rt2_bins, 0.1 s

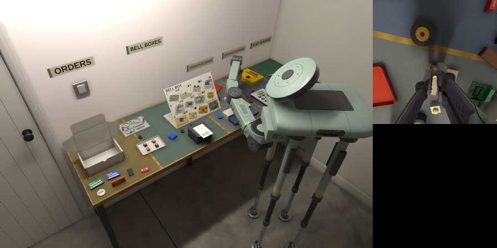R 331 -678 45, 0 0 -100, -79 62 0, 7. Base. Camera 525 1126 1221, 8 -75 -65, -100 -9 -2

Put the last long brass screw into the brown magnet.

0 128 130 136 125 126 130 255 128 128 128
